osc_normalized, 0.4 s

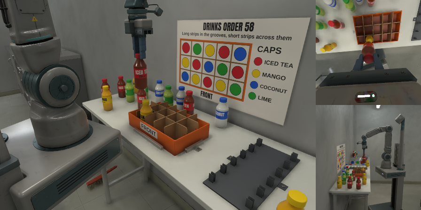R 370 -65 318, 0 0 -100, -34 -94 0, 28. Base. Camera -226 -519 434, 77 50 -39, 53 -85 -2

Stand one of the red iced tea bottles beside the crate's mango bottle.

[-0.070, -0.340, -0.285, 0.000, 0.000, 0.000, 0.56, 0.000, 0.000, 0.000]
